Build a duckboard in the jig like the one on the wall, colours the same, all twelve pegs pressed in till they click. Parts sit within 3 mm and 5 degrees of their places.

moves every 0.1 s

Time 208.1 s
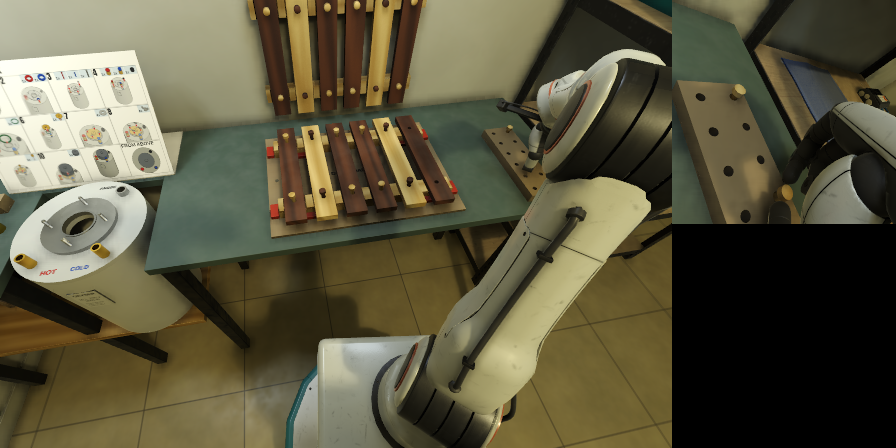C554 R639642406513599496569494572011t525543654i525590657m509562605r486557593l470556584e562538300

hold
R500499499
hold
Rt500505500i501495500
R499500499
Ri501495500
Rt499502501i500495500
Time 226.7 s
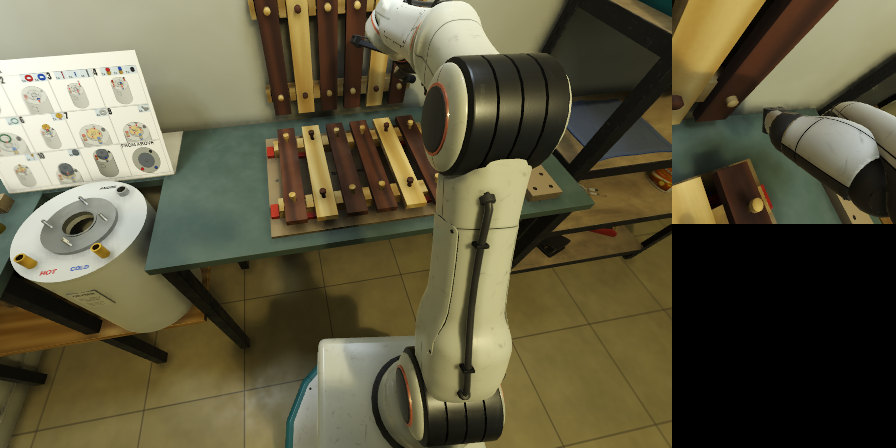C554 R556622436513599496569494572000t572615624i524626682m505608671r480624670l448636644e537540310

Rt461452491m504454437r506432430l521418446
Rt475471491l514471447
Rt488487496i501492498m500499491r501498489
Rt497495499r500501493l501500492
R501500499501500504500t496496498i501494498r500501494l500500497
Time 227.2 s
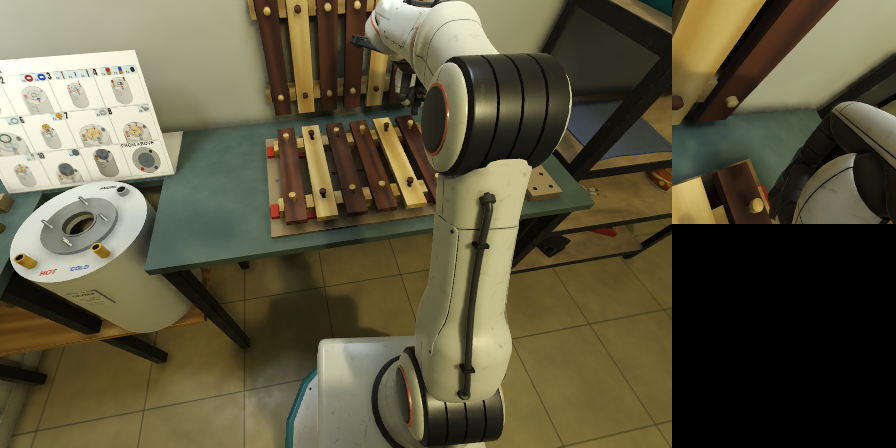C554 R556622436513599496569494572000t533565616i525569677m509562607r486556600l468555587e537540310

R501502500503500511500t498498498i500499500
R501506500504500512500
R500512499t499500499i499503501
R500516499501500502500t499500500
R500516499
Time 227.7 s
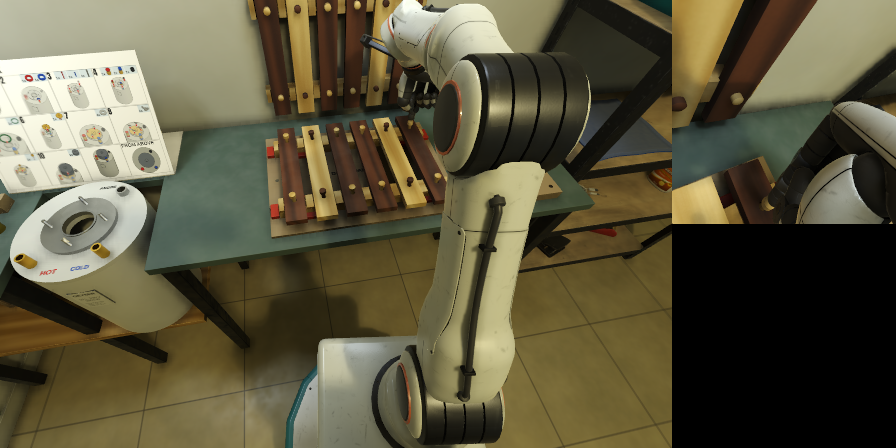C554 R555627436500600500570500572000t530563614i525567676m509562606r486557594l469555585e539539308

R500514499
R500518497
R500518497i499503501
Ri499504501
R499509497499500500500i499505502
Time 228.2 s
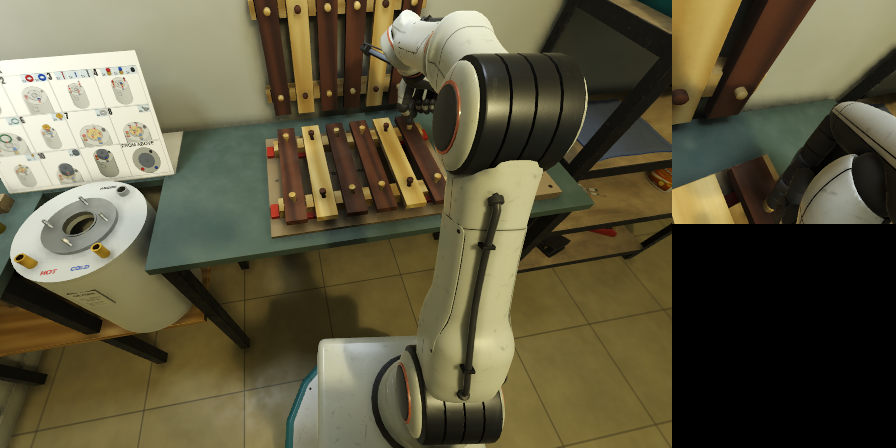C554 R556630437500600501570499572000t530563614i525564675m509562606r486557594l469555585e539540309

Ri499506502
hold
R500514498i499507502
R500521498i499505502
R500525498
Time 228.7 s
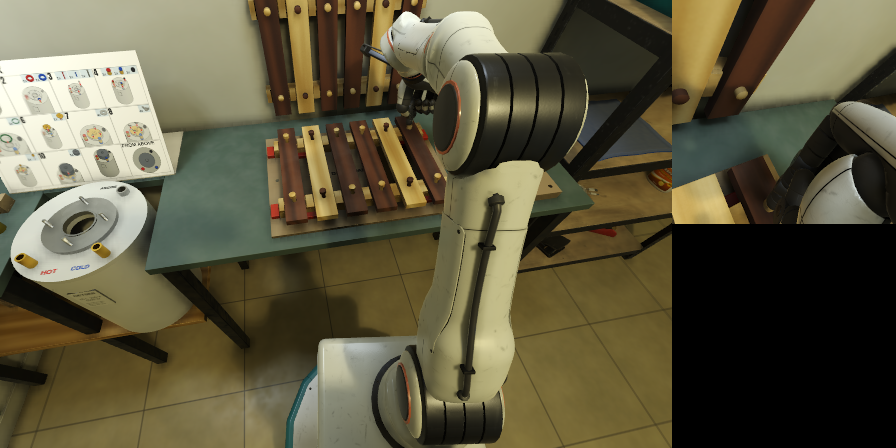C554 R556630438500600502570498572000t530562614i525562675m509562606r486557594l469555585e539540310

R499525497
R498517496i498511504
R497502496i498514505
R488489495
R473477494i498511503
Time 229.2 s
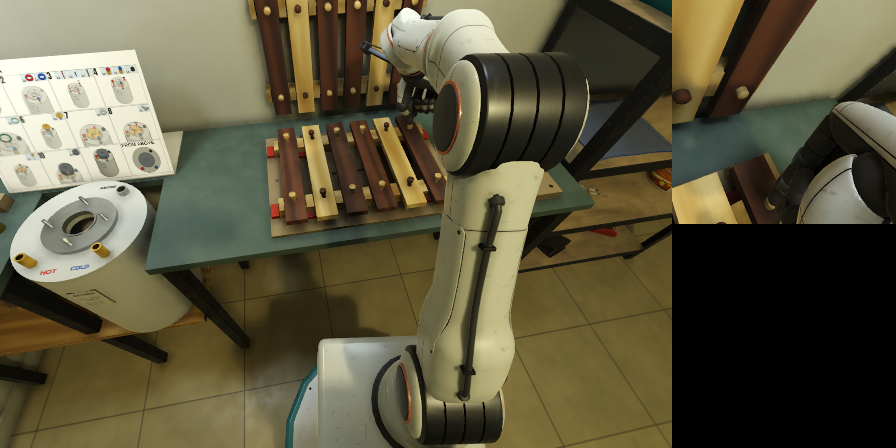C554 R554629436499600500570500572000t530563614i524572678m509562606r486557594l469555585e539539308

R461475493i499500500
R460487492i501495499
R469501493i501494498
R486511496i501496499
R498517498
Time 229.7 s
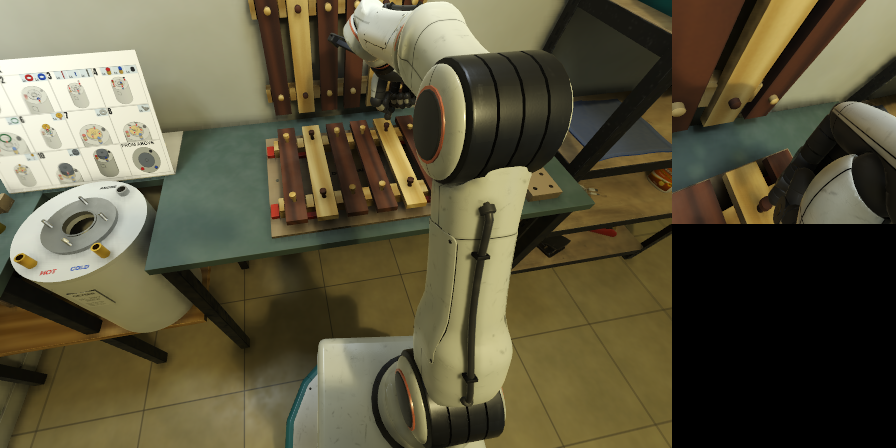C554 R538625433501600500570499572000t530563614i524569677m509562606r486557594l469555585e534538306

R501520499i500499500
R501522498
R500531497
R499534496i499504501
R499526496i499508503
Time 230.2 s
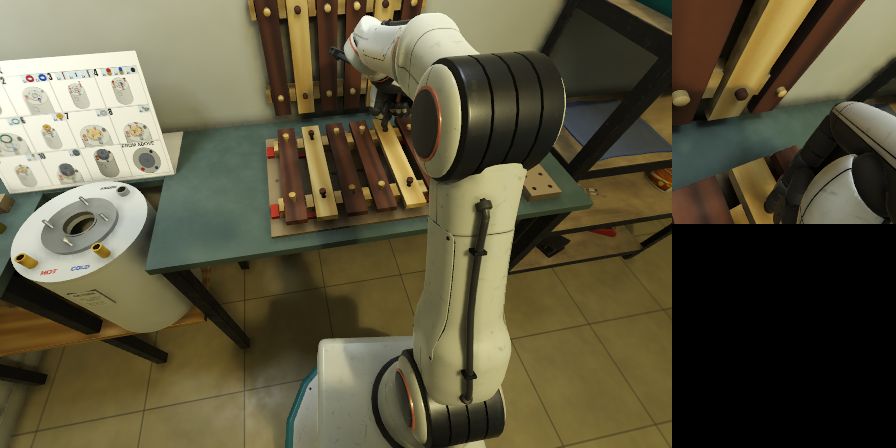C554 R538630435500600502570498572000t530562614i526561674m509562606r486557594l469555585e534539308

R499517496i499508503
R498503495i499508503
R489489495i498509503
R474477493i498509503
R462474492i499503501
